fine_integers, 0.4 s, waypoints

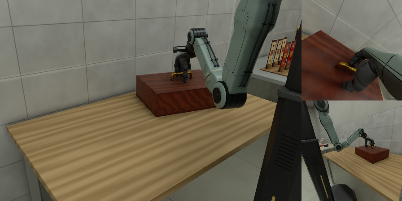R 539 -243 140, 1 -6 -100, 85 -52 4, 66, tips 19 14 149, 31 98 150, 8 99 150, -14 48 80. Base. Camera -281 771 555, 66 -64 -40, -69 -73 3
53893,-24276,14038,26891,15098,-246,6572,1942,1355,14871,3091,9819,15003,800,9857,15018,-1353,4816,7957,0,0,0

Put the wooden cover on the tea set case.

53801,-24370,17737,26892,15097,-246,6622,1963,1302,14861,3088,9842,15004,795,9865,15013,-1355,4811,7962,-11,0,-1
